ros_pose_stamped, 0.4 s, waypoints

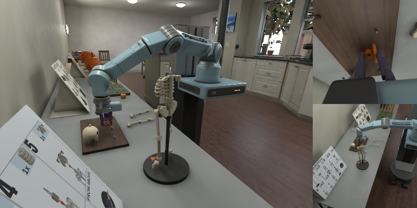R 204 -659 45, 1 -1 -100, 3 100 -1, 24. Camera 931 -744 363, -86 40 -31, 41 91 2
pose: {position: {x: 0.2039, y: -0.6586, z: 0.0455}, orientation: {x: 0.017, y: 1.000, z: -0.003, w: 0.003}}
gripper: {position: 0.0238}

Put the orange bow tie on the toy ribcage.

pose: {position: {x: 0.2429, y: -0.6405, z: 0.1530}, orientation: {x: -0.196, y: 0.981, z: -0.001, w: -0.001}}
gripper: {position: 0.0000}
